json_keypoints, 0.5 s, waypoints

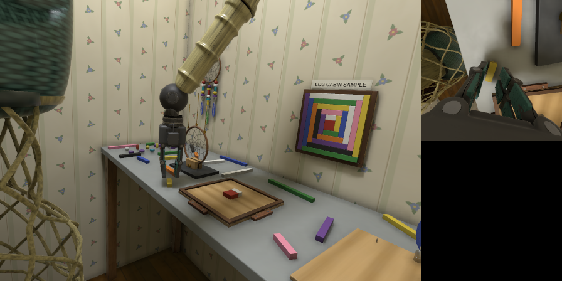R 442 -141 49, -1 0 -100, 73 -68 0, 29. Camera -91 -620 289, 83 52 -18, 54 -84 8
{"arm": {"points": [442.2, -140.8, 169.0, 423.8, -124.5, 49.1, 459.2, -157.8, 49.0]}}

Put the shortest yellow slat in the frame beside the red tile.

{"arm": {"points": [440.2, -140.7, 145.9, 421.7, -124.4, 26.0, 457.1, -157.6, 25.8]}}
